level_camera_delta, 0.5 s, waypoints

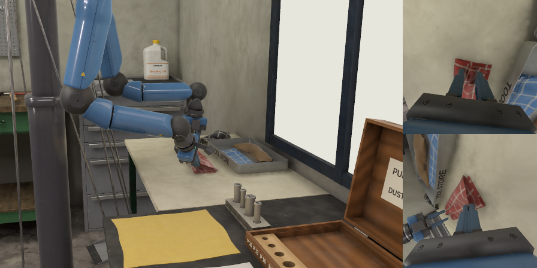R -16 450 1496, 23 70 68, -23 72 -66, 2. L -35 450 1722, -10 99 -3, 97 11 21, 28. Base. Camera 1289, 0 23 97, 100 -1 0

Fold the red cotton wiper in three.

R500500500500500500498 L503510497503500491497 B500500500
